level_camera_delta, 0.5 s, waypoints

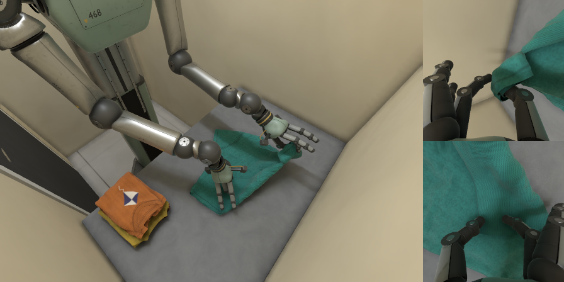R 63 762 324, 34 94 -4, -10 0 -99, 31, tips 0 -25 145, 23 101 131, 0 23 147, -23 103 129. L 292 624 394, 71 52 -48, -43 85 29, 0, tips 0 8 146, 23 -78 145, 0 -9 149, -23 -78 145. Base. Camera 785, -1 82 57, 100 2 0

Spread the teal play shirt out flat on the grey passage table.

R500507501500500500501t500500500i500501499m500500500r500500501 Lt500482491i500500500m500529484r500500500 B500500500
